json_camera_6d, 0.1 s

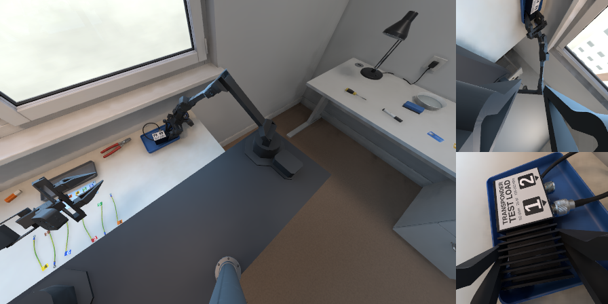R -361 -104 929, -55 68 49, -50 -73 46, 60. L -422 86 486, 53 -55 65, -28 -83 -48, 32. Camera 752, 0 -53 -85
{"right": {"position": [-0.361, -0.104, 0.929], "rotation": [-0.670, -0.011, -0.742, -0.500, -0.733, 0.462], "gripper": 0.060}, "left": {"position": [-0.422, 0.086, 0.486], "rotation": [-0.800, -0.068, 0.597, -0.285, -0.832, -0.476], "gripper": 0.032}}

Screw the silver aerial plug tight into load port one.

{"right": {"position": [-0.359, -0.102, 0.934], "rotation": [-0.678, -0.011, -0.735, -0.496, -0.731, 0.469], "gripper": 0.066}, "left": {"position": [-0.422, 0.086, 0.486], "rotation": [-0.800, -0.067, 0.596, -0.284, -0.833, -0.475], "gripper": 0.032}}
